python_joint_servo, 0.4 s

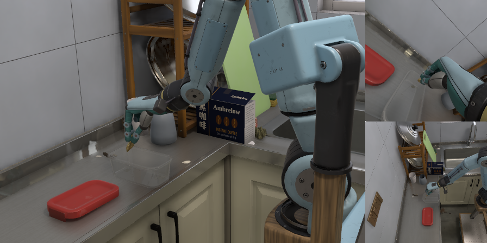R joints -18 11 -36 142 -40 -35 27, 739 -116 106, 36 2 -93, 93 8 36, 0, tips 16 43 125, 23 54 127, 6 49 126, -10 43 56, -22 42 51. Torso joints 495. Camera -47 798 582, 53 -77 -34, -83 -56 -3
arm.servo_j([-0.315, 0.191, -0.622, 2.473, -0.689, -0.614, 0.476])
arm.gripper.move(0.000)
arm.move_thumb(0.016, 0.043, 0.125)
arm.move_index(0.023, 0.054, 0.127)
arm.move_middle(0.006, 0.049, 0.126)
arm.move_ring(-0.010, 0.043, 0.056)
arm.move_little(-0.022, 0.042, 0.051)
torso.move(0.495)

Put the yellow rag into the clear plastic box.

arm.servo_j([-0.227, 0.402, -0.604, 2.485, -0.750, -0.867, 0.456])
arm.move_thumb(0.017, 0.062, 0.118)
arm.move_index(0.022, 0.042, 0.123)
arm.move_middle(0.005, 0.039, 0.121)
arm.move_ring(-0.010, 0.043, 0.055)
arm.move_little(-0.021, 0.041, 0.051)
